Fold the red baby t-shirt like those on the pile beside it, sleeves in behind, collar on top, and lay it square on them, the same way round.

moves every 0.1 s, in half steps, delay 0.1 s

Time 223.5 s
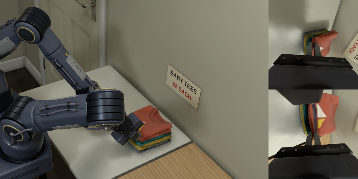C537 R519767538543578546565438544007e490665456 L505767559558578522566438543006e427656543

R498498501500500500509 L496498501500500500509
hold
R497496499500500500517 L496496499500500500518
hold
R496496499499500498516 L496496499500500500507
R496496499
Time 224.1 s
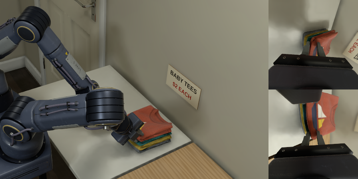C537 R519766538543578545565438544027e490665456 L505766559558578523566438543026e427655543

R496496499500500500500
R496496499 L496498499
R496496499 L496496499
R493496498 L492494496
R490494495498500501500 L490494495498500501503
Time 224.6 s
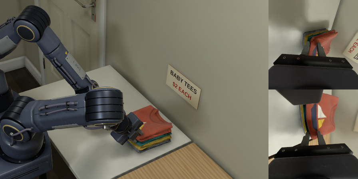C537 R519766537543578546565438544027e489664456 L505766558558578523566438543026e427655544

R485492492499500503500 L485492492
R482490491499500503503 L481490493497500503500
R480488490497500505500 L480488490497500505500
R479486488495500506500 L480488490497500505500
R479484488495500506500 L477486488495500506500
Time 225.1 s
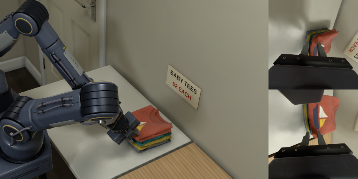C537 R515763534540581544567442545027e485658457 L501763556556580521568441545029e425651548

R477484488495500506500 L477484488495500506500
R477482488495500506500 L479482488495500506500
R482482489496500508500 L482482489496500508500
R482482491494500508500 L485480492494500508500
R486480494494500508503 L487480493494500508503
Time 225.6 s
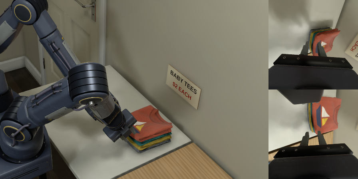C537 R510759531535585540571448547030e477647462 L496759553551584517571448547029e424646558

R488482495494498508500 L488482495494500506500
R492484496495500506500 L490484495495500506500
R495486497497500503500 L492488496497500505500
R492488496495500506500 L495486497497500505500
R495486497e479482519 L495486497495500506500
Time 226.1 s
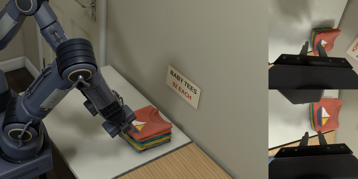C537 R508755530531588537573454550033e469638472 L494755551546588514574453549032e423644567

R493480498496500508500e486496483 L491480499494500508500
R491474497493500511504e490504461 L490474495493500511505
R488468495492500513500 L490468495491500511500
R486464496490500516507 L490466495490500514503
R487462498489500518500 L491462497490500516500
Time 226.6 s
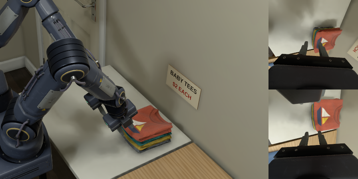C537 R507748529522592531578464552037e465637466 L493749550537592508578464552040e422642578

R489458497489498518500 L491460497488500516500
R493468498493498513500 L493468498492500513500
R496486499497500505500
hold
hold
